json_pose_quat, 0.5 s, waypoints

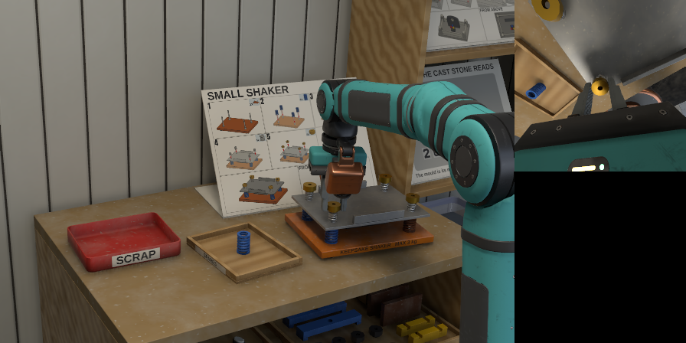R 624 -289 108, 0 0 -100, -65 -76 0, 28. Camera -315 905 762, 65 -67 -36, -71 -71 3
{"arm": {"position": [0.624, -0.289, 0.108], "rotation": [0.002, -0.938, 0.345, 0.001], "gripper": 0.028}}

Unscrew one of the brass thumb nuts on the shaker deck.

{"arm": {"rotation": [0.001, -0.826, 0.563, 0.001], "gripper": 0.043}}
